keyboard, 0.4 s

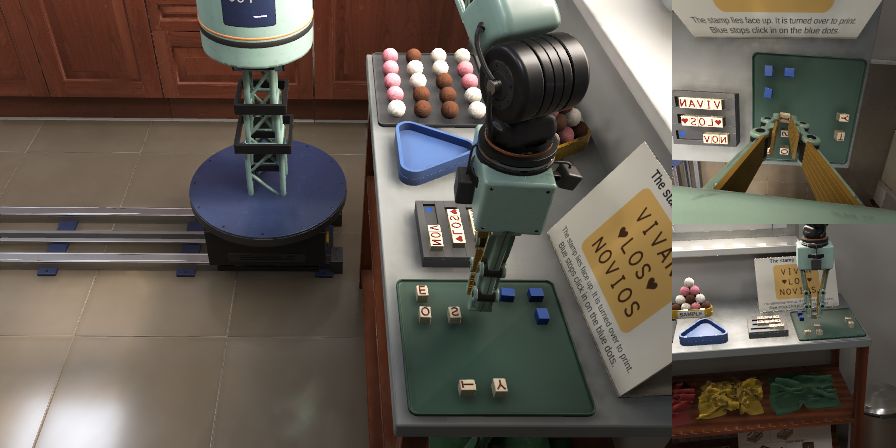R 215 688 610, 0 100 -1, -8 -1 -100, 19. Base. Camera 751, 1 68 73, 100 -1 0

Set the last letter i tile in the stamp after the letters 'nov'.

> a16 r20 w61 e29 x9
